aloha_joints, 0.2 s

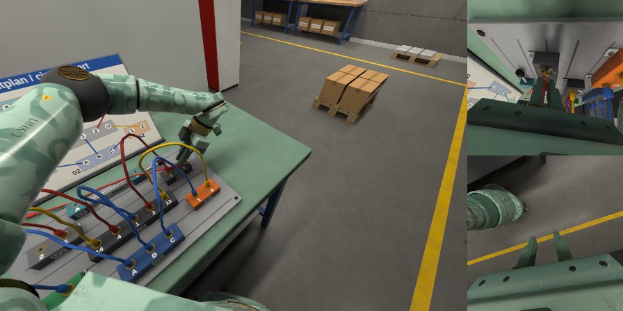R joints 136 90 -119 129 137 -120 31, 332 -398 178, 0 1 -100, 75 -67 0, 34. L joints 101 24 -118 76 -129 134 -50, 468 266 76, -42 49 -77, -76 -65 0, 10. Torso joints 341. Base. Head 12 47. Camera 143 16 496, 66 14 -74, 21 -98 0
[1.765, 0.417, -2.062, 1.326, -2.251, 2.335, -0.879, 0.09, 2.370, 1.578, -2.082, 2.243, 2.393, -2.098, 0.546, 0.31, 0.341, 0.000, 0.000, 0.000, 0.210, 0.826]

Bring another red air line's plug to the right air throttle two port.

[1.764, 0.417, -2.062, 1.324, -2.251, 2.334, -0.880, 0.00, 2.370, 1.578, -2.082, 2.243, 2.392, -2.098, 0.546, 0.31, 0.341, 0.000, 0.000, 0.000, 0.208, 0.826]
